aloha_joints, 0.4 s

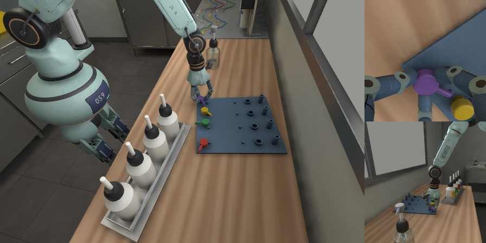R joints -12 51 95 -9 26 75, 529 106 34, 7 -4 -100, 58 -81 7, 23, tips 0 -19 146, 18 10 146, -17 9 146. Torso joints 319. Base. Camera 642 -504 556, -23 64 -73, 97 23 -10
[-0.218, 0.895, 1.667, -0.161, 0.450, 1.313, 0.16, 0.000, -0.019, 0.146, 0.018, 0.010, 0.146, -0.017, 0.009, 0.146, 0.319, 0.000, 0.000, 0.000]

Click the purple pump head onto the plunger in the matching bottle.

[-0.212, 0.849, 1.687, -0.155, 0.477, 1.335, 0.05, 0.000, -0.002, 0.138, -0.003, -0.002, 0.134, 0.005, -0.002, 0.134, 0.319, 0.000, 0.000, 0.000]
